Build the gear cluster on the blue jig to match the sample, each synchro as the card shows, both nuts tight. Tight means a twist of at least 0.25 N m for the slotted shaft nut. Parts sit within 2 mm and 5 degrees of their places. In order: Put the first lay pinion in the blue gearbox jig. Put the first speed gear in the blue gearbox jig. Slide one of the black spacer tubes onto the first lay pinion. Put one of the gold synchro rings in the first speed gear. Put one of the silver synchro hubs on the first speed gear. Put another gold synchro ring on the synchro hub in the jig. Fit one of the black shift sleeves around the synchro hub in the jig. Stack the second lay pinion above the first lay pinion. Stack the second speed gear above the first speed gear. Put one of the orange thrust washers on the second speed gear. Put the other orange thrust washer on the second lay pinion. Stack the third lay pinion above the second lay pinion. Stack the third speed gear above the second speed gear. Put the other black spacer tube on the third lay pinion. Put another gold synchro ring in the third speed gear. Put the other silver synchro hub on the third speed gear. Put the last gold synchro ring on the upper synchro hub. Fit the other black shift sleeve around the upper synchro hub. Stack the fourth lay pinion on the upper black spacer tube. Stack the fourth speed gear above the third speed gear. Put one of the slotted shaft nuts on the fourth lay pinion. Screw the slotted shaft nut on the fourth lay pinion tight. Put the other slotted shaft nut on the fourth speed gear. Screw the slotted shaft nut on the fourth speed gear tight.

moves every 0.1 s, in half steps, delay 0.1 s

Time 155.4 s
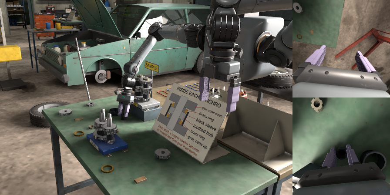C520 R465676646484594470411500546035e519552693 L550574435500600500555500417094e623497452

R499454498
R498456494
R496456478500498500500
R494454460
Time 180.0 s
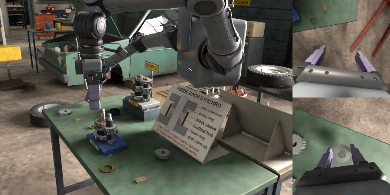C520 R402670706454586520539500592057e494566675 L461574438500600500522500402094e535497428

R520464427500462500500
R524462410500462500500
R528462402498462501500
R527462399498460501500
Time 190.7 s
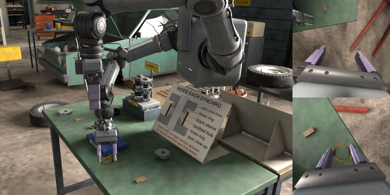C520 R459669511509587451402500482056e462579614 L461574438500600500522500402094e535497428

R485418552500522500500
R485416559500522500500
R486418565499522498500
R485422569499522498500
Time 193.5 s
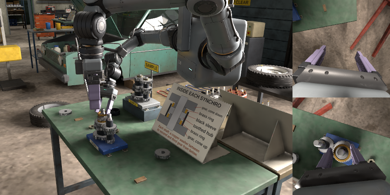C520 R444643578477586455411500545056e489559674 L461574438500600500522500402094e535497428

R500504500
hold
hold
R500500500500500500510
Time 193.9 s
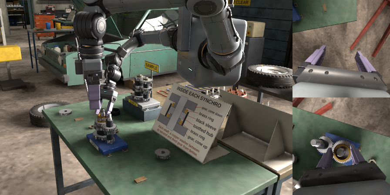C520 R444645578477586455411500545056e489560674 L461574438500600500522500402094e535497428

hold
hold
hold
R501498502
R507488512
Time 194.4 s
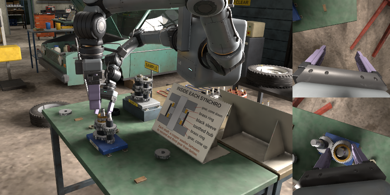C520 R444645578477586455411500545066e489560674 L461574438500600500522500402094e535497428

R513476525500500500521
R518474536
R518478544502498499500
R517490558503496497500
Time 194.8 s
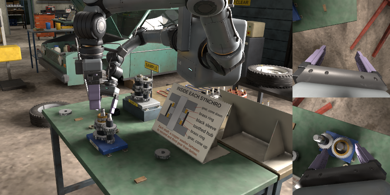C520 R446641583477586455411500545087e495557678 L461574438500600500522500402094e535497428

R512504572505494496500
R508516585506494498500
R506524592504496499500
R506528596504496499500
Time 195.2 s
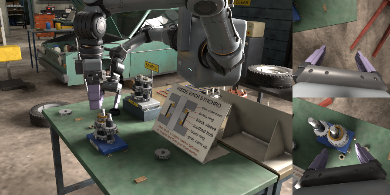C520 R449641598480588457409500542087e505554684 L461574438500600500522500402094e535497428

R503528595506494498500
R500530594506494498500
R500532592506496498500
R502534593506496498500
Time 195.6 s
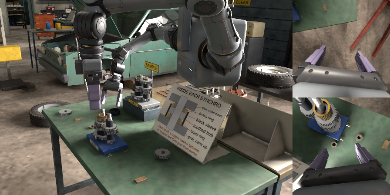C520 R450647619483590459408500538087e515552688 L461574438500600500522500402094e535497428

R500534592504496499500
R500536592504496499500
R500538592506496498500
R502538591506494498500
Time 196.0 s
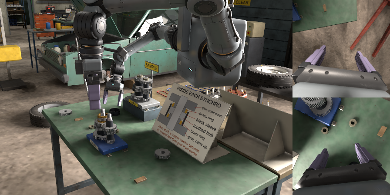C520 R450655640486591462406500535087e519551689 L461574438500600500522500402094e535497428

R500538587506494498500
R499538579506496498500
R499538566506496498500
R500534547504496499500
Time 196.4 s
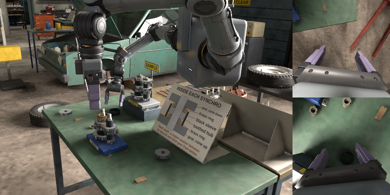C520 R450663659489593465405500532087e518553689 L461574438500600500522500402094e535497428

R501530532504498499500
R501522515
R500512504
hold
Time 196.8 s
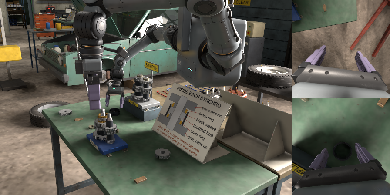C520 R450670666490594467405501530087e514555688 L461574438500600500522500402094e535497428

hold
hold
R499514498
R499528498501498502500
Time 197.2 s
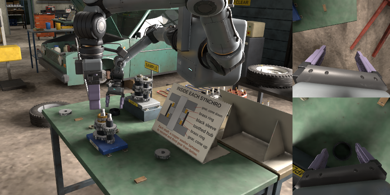C520 R450671666490594467405500530087e514555687 L461574438500600500522500402094e535497428

R501528497
R500520500
R500512500
hold
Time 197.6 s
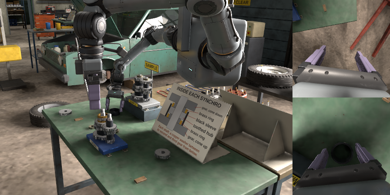C520 R450676666490594467404500529087e512557686 L461574438500600500522500402094e535497428

hold
R500498500500500500460
R500498500500500500460
R500500500500500500460
R500500500500500500460
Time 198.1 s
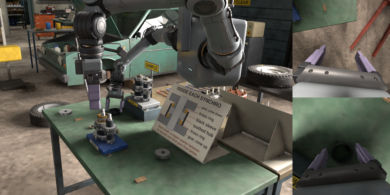C520 R450676666490594467404500529084e512557686 L461574438500600500522500402094e535497428

R500500500500500500460
R500500500500500500490
R500500500500500500490
R500500500500500500490
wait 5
R500480500
R500460500
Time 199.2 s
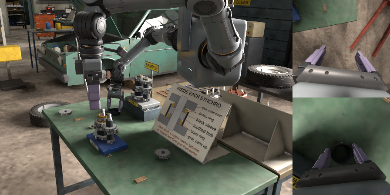C520 R450676666490594467404500529069e512557686 L461574438500600500522500402094e535497428

R497454499
R498454494
R497454475
R497454456
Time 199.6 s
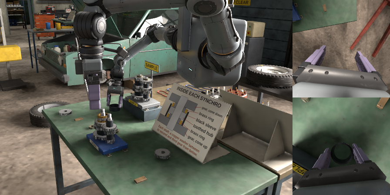C520 R450667665490594467404499529069e516554688 L461574438500600500522500402094e535497428

R496452437
R493446424
R495444417
R494444415
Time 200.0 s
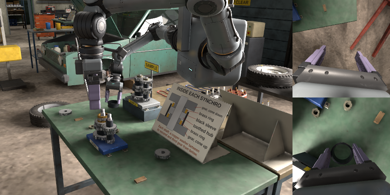C520 R449656653490594467404499529069e518551689 L461574438500600500522500402094e535497428

R494446413
R493448411
R493450411
R493452411
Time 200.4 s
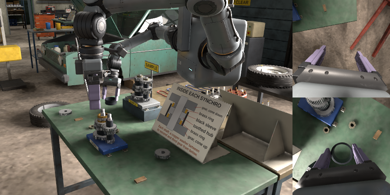C520 R448645633490594467404500529069e516551688 L461574438500600500522500402094e535497428

R491454407e453502483 Le498500501
R493458407
R492458403
R494466404
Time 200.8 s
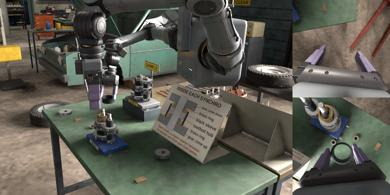C520 R446635613489594467404499529069e506552685 L461574438500600500522500402094e535497428

R494472402
R492476403
R492484409
R493490417
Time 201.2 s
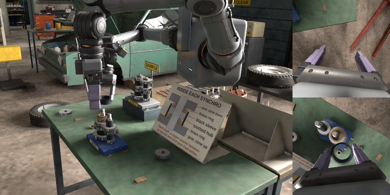C520 R445628592490594467404500529069e491553676 L461574438500600500522500402094e535497428

R497496435
R497498456e467496469
R498502477
R500506494
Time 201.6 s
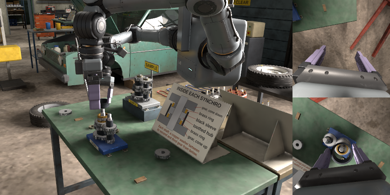C520 R444627577490594467404500529069e481554667 L461574438500600500522500402094e535497428

hold
hold
hold
R501510504
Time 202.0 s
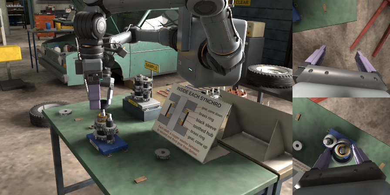C520 R444628577490594467404500529069e480554666 L461574438500600500522500402094e535497428

R503520509
R503524509
R503522509
R502520506494500500500
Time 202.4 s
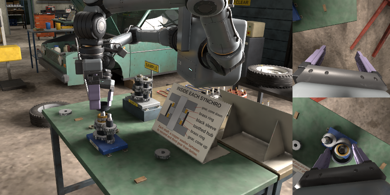C520 R445632578490594467404500529069e481555667 L461574438500600500522500402094e535497428

R501518504486500503500
R501518504485500506500
R501518504487500505500
R500514500
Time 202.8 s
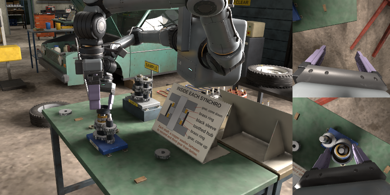C520 R445636579488591460404500529069e486558671 L461574438500600500522500402094e535497428

R499510498496500501500
R498508494
R498508494
R499508496
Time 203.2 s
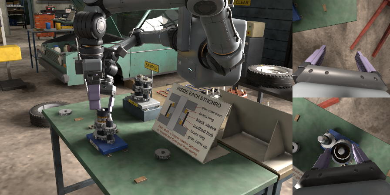C520 R445639578487589456404500529069e488559672 L461574438500600500522500402094e535497428

R498508501
R498506501
R499504496
R498502494502500499500
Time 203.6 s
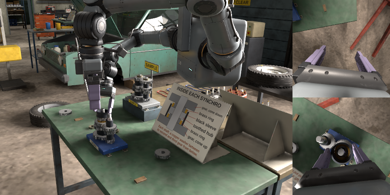C520 R444641578487589457404500529069e487560672 L461574438500600500522500402094e535497428

R498502494
R499502496506500498500
R499502498509500497500
R499504498514500497500
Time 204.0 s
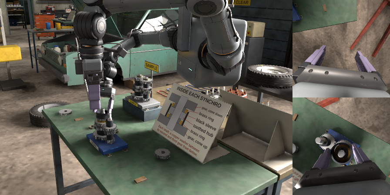C520 R444642577488590459404500529069e485560670 L461574438500600500522500402094e535497428

R499506498516500496500
R500504500509500497500
R500500500504500499500
hold
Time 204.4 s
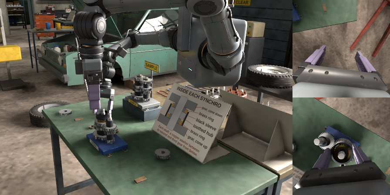C520 R444643577490594467404500529069e480560665 L461574438500600500522500402094e535497428

hold
R500506500
R500512500
R500516500
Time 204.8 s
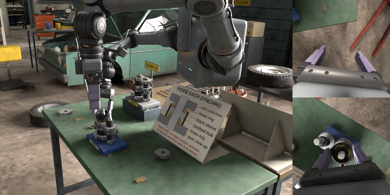C520 R444644577490594468404500529069e480561665 L461574438500600500522500402094e535497428

R498514501
R499510498
R499504498
R500502500
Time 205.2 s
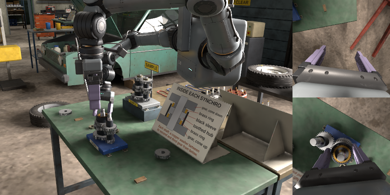C520 R444647576490594468404500529069e479562664 L461574438500600500522500402094e535497428

R501502502500500500510
R501500504
hold
hold
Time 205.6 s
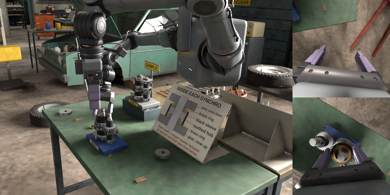C520 R444647577490594468404500529072e480562665 L461574438500600500522500402094e535497428

R501498502
R503486514
R508474529500502500515
R507472538498510501500
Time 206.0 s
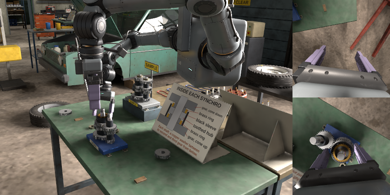C520 R445645579490594468404500529086e482560667 L461574438500600500522500402094e535497428

R503480542496518501500
R484490550494526502500
R463500561492534503500
R445508571492536503500
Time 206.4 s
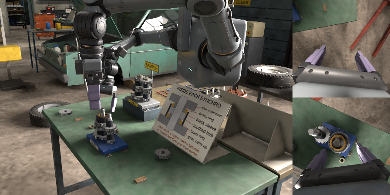C520 R443641589483593467410500544094e491558675 L461574438500600500522500402094e535497428

R435514579493536505500
R431518579494538507500
R428520578494538507500
R428520576494536507500
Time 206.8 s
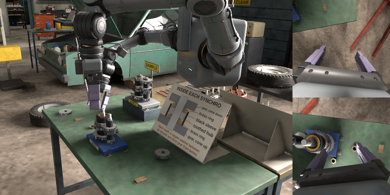C520 R431644604473591468424500565094e497558679 L461574438500600500522500402094e535497428

R426520578494536507500e506496504
R426522578496536508500
R426522576496536508500
R427524574496536508500
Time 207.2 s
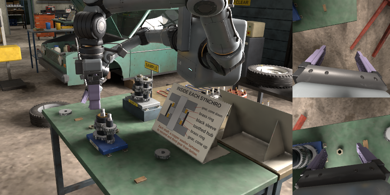C520 R414649621460588473445500583094e498558680 L461574438500600500522500402094e535497428

R425522574496538508500
R425524574497538510500
R426524576499536509500
R428526576499536509500
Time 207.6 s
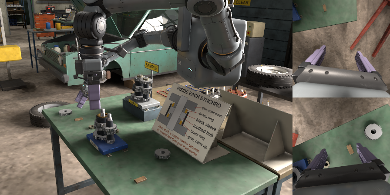C520 R398654638449585484470500595094e494562677 L461574438500600500522500402094e535497428

R427526574499538509500
R429528573501538508500
R431530572501536508500
R436530568501536508500
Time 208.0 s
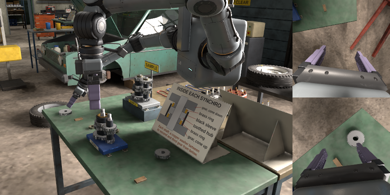C520 R382660655442581499498500600094e487568670 L461574438500600500522500402094e535497428

R444530561503536508500
R458530543503532508500
R473528525502524506500
R490522512501514504500
